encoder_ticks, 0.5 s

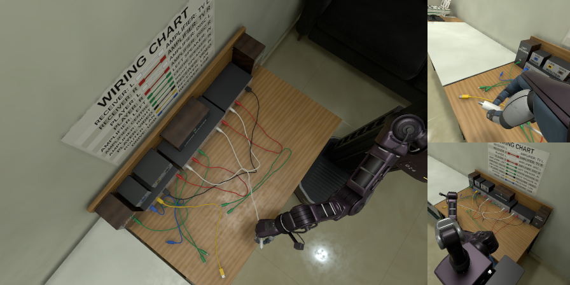R joints 57 -9 36 86 150 81 -152, 651 -302 229, 43 27 -86, 52 -85 -1, 2, tips 14 29 104, 14 50 105, 5 38 53, -9 36 48, -18 35 43. Torso joints 642. Base. Camera 663 -504 1240, -19 -15 -97, -60 80 0
2694,1943,2460,3021,3760,2972,321,2,14,29,104,14,50,105,5,38,53,-9,36,48,-18,35,43,642,0,0,2048

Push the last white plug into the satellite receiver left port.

2731,1920,2497,3020,3718,2970,288,0,15,37,102,14,42,103,5,38,53,-9,36,47,-18,35,43,641,0,0,2048
